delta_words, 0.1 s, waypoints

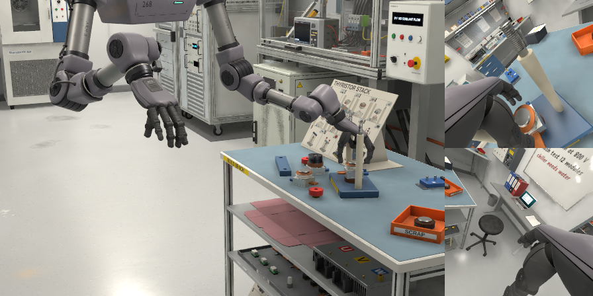R -139 344 1436, 0 100 0, 71 0 -71, 96, tips 15 -12 123, 26 105 124, 5 106 125, -16 106 122, -40 102 103. L 412 558 1986, -1 100 0, -100 -1 -1, 68, tips 15 -5 124, 24 -88 125, 5 -89 126, -11 -40 66, -27 -38 59. Base. Camera 657, 0 25 97, 100 1 0

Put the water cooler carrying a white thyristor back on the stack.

R right 0 tipaway 0 L left 8 up 15 tipright 1 open 1t500501500i500500500m500500500r500501500l500500500 B501500500
